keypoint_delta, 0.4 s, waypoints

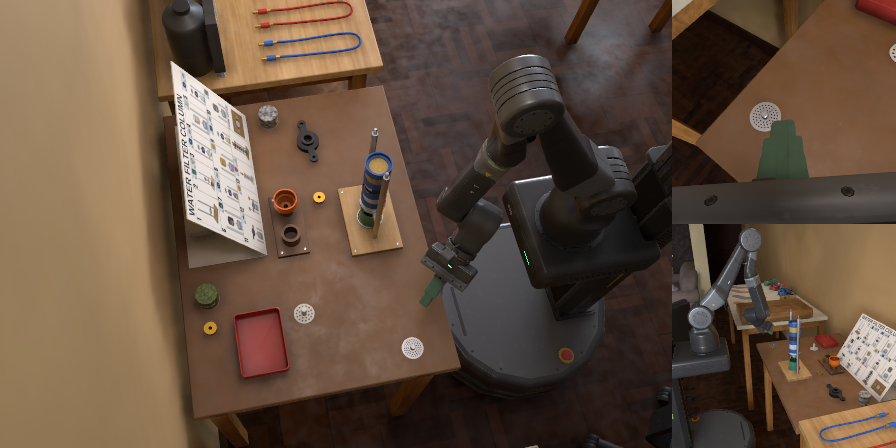R 241 1372 469, -44 71 -55, -78 0 63, 0. Base. Camera 1499, 3 90 43, 100 -3 0

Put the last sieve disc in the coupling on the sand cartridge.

R495517459530494470465494521 B500500500
